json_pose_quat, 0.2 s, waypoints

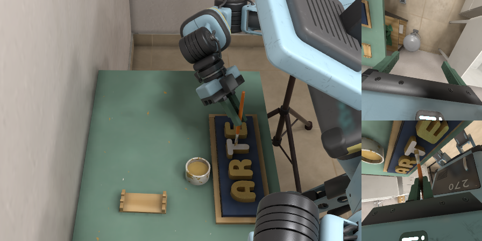R 345 -74 130, -50 52 -69, -72 -70 -1, 9. L 395 477 330, 0 0 -100, 0 100 0, 110. Base. Camera 525 749 1016, -3 -68 -73, -100 2 2
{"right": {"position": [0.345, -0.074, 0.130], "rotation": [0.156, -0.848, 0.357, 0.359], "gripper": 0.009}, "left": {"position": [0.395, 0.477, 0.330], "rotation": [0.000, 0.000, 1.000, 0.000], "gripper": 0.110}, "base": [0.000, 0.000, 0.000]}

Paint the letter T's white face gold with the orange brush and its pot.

{"right": {"position": [0.354, -0.066, 0.129], "rotation": [0.152, -0.848, 0.357, 0.361], "gripper": 0.000}}
